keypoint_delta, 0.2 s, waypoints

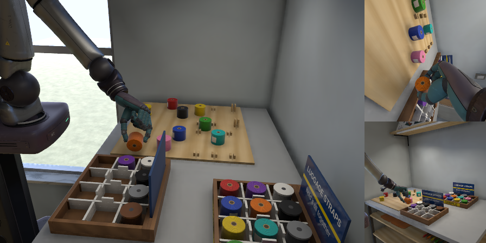R -128 389 740, 0 80 -59, 100 1 1, 26, tips 15 18 124, 15 73 126, 7 45 63, -10 42 56, -22 42 51. Base. Camera 455, 1 41 91, 100 -2 0

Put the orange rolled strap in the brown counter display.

R499483489514525544483525544t500514498i502487498m500500500r499501499l500500500
